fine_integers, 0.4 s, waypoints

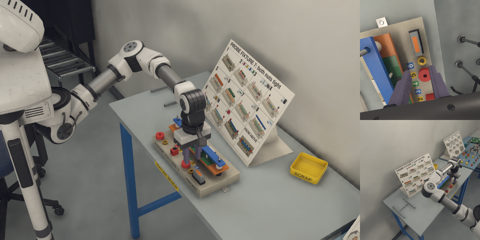R 627 -247 95, 0 0 -100, -99 -17 0, 32. Base. Camera 178 -1259 1097, 30 74 -61, 93 -37 0
62721,-24695,9515,-23967,20239,4,3247,0,0,0

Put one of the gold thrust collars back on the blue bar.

62326,-25238,4969,-23944,20375,-41,3247,1,3,0
